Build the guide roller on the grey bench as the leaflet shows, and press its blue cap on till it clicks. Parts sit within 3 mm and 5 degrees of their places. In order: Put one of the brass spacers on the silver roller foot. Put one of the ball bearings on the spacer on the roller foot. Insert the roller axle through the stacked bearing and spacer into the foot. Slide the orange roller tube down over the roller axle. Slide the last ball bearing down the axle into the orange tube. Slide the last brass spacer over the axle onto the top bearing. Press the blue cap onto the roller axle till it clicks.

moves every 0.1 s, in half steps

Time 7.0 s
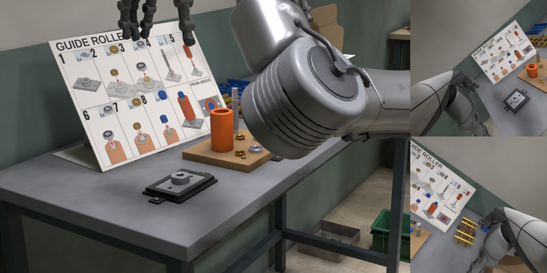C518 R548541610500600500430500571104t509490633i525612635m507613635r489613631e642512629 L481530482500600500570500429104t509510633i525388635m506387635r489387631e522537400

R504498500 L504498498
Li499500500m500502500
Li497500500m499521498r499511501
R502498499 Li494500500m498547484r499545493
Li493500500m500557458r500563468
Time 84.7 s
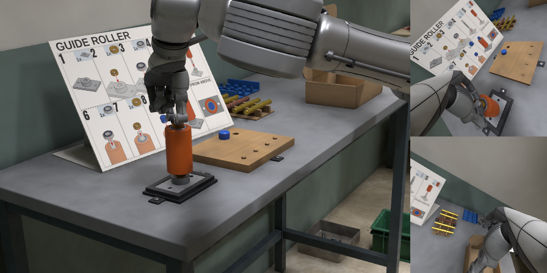C518 R572528626500600500444500583104t509490633i525612635m507613635r489613631e663508633 L482578514508598480540478411006t517466621i519435622m507452569r489454561e514521417

Lt504470488
Lt504470488i505524486
L502532495t503470489i505524487
Lt503470489
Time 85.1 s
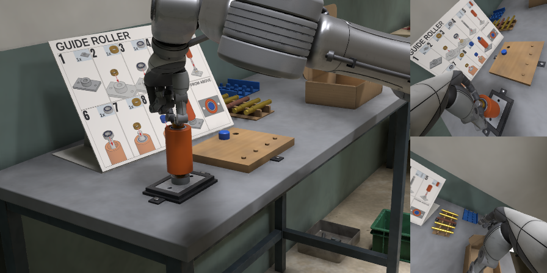C518 R572528626500600500444500583104t509490633i525612635m507613635r489613631e663508633 L482578514508598481540479411007t517467621i519435622m507451568r489453561e514521417

L502530495t502477493i503518491
L502522495t501492498i501507497
L502512495t500501500i496500500
L504502494i492497501
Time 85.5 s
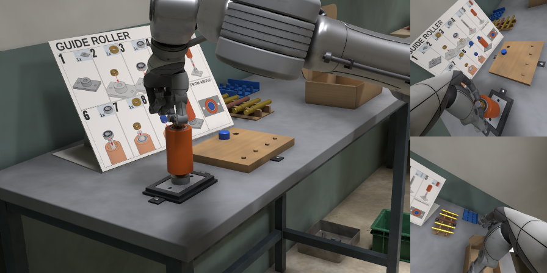C518 R572529626500600500444500583104t509490633i525612635m507613635r489613631e663508633 L482578514509598480539478411009t517469621i520437620m507451568r489453561e514521417

L504494494t500499500
L502484495t500500499i499496502
L504472498t500503500i499495502
L507458506t499506501i499491501m500501503r500501503
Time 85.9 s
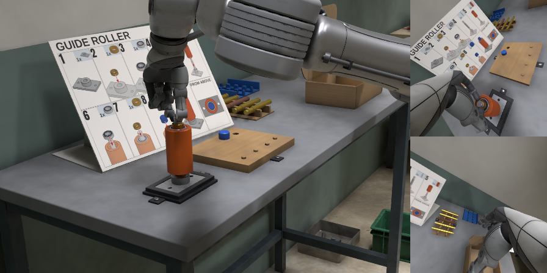C518 R572528626500600500444500583104t509490633i525612635m507613635r489613631e663508633 L482575514509597479539477411013t516470621i518431622m507451568r489453561e515521417

L512452519501500502500i499492501m500501506r500501506
L522462549503500503500t499504501i499494501m500500506r500501506
L535482576505500502500m500500507r500501506
L540494594506500504500m500500506r500502505
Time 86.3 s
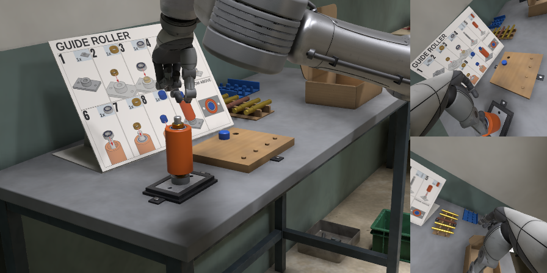C518 R572528626500600500444500583104t509490633i525612635m507613635r489613631e663508633 L487569525508598482540480410021t516475622i517424623m507452577r489455569e511520423

L542498597508500503500m500501505e469496571
L544498597508500503500
L546498596508500503500
L546500596508500503500
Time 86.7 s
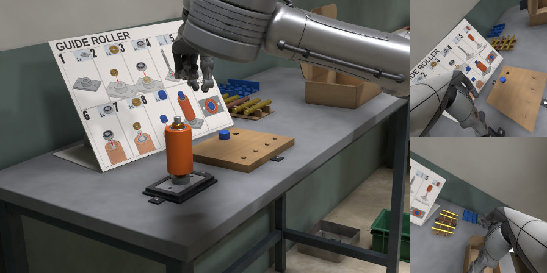C518 R572528626500600500444500583104t509490633i525612635m507613635r489613631e663508633 L495569546506599486540485410021t515475622i517424623m507453580r489457571e505519438

L543500595508500503500
L542508593510500504500
L541520589510500504500e484512578
L536544578508500503500e485522575
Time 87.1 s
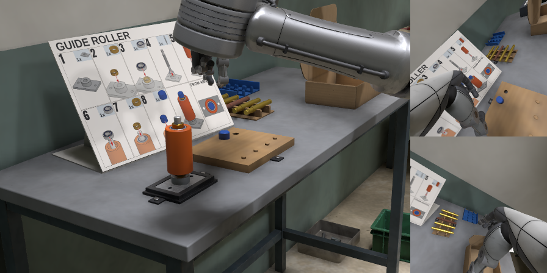C518 R572528626500600500444500583104t509490633i525612635m507613635r489613631e663508633 L503572565503600492541491409021t515475622i517424623m507453580r489457571e501521455

L529562566e487530568
L520578544
L512578523
L505564507
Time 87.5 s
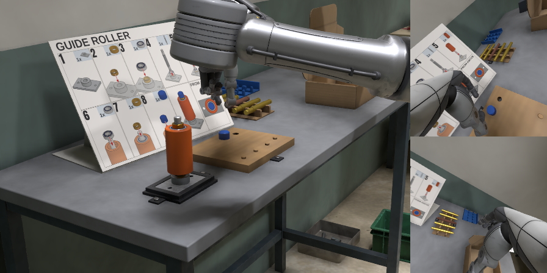C518 R572528626500600500444500583104t509490633i525612635m507613635r489613631e663508633 L507587574503600493541492409021t515475622i517424623m507453580r489457571e499528466

L502540499
L501518497
L501508497
hold
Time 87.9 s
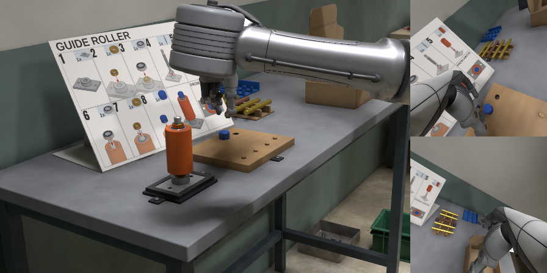C518 R572528626500600500444500583104t509490633i525612635m507613635r489613631e663508633 L507591574503600493541493409021t515475622i517424623m507453580r489457571e498531466

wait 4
L501498497
hold
L501498497
hold
hold
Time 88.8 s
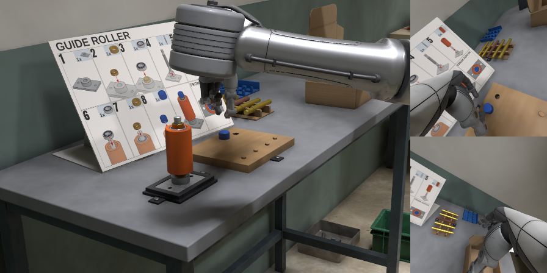C518 R572528626500600500444500583104t509490633i525612635m507613635r489613631e663508633 L507591574503600493541493409021t515475622i517424623m507453580r489457571e498531466

L504518498
L504536500
L504550498
L502548499
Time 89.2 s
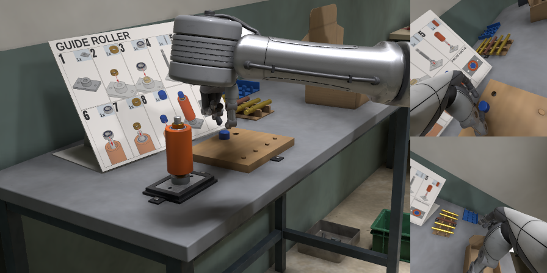C518 R572528626500600500444500583104t509490633i525612635m507613635r489613631e663508633 L507599574503600493541493409021t515475622i517424623m507453580r489457571e497535466

L502540499
L502524499
hold
hold
